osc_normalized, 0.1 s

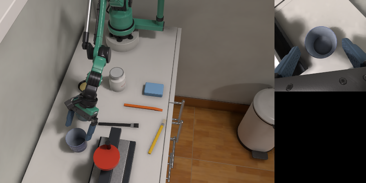R 498 -40 880, 53 -26 -81, -46 -89 -2, 76. Camera 890 219 1663, -58 -10 -81, -16 99 -1

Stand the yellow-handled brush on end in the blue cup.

[-0.120, 0.105, 0.042, 0.001, 0.011, 0.007, -1.00]
